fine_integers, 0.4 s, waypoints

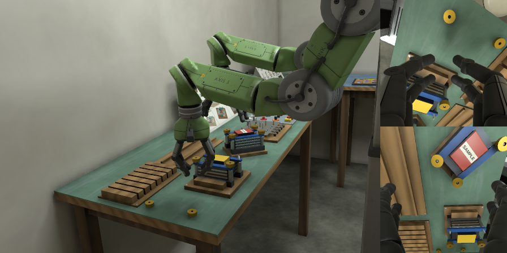R 416 -197 150, 0 0 -100, -100 0 0, 126, tips 18 -80 143, 18 80 143, -18 80 143, -18 -80 143. L 345 141 100, 1 -5 -100, 90 44 -1, 26, tips 18 21 146, 18 -21 147, -18 -21 147, -18 21 147. Base. Camera -89 858 464, 50 -82 -28, -86 -50 -7
41592,-19717,15044,22222,-22155,-27,12610,1847,-7992,14341,1842,7988,14344,-1842,8005,14314,-1842,-7995,14333,34534,14111,9984,16440,26317,-515,2636,1817,2101,14648,1842,-2135,14676,-1842,-2103,14678,-1842,2072,14673,0,0,0

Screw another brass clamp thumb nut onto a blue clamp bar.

41598,-19750,15039,22354,-22093,40,12518,1847,-7984,14346,1842,7985,14356,-1842,7942,14354,-1842,-7949,14394,32507,20341,5984,2949,31194,-108,2543,1789,2088,14678,1842,-2202,14729,-1842,-2089,14712,-1842,2101,14681,-9,8,4
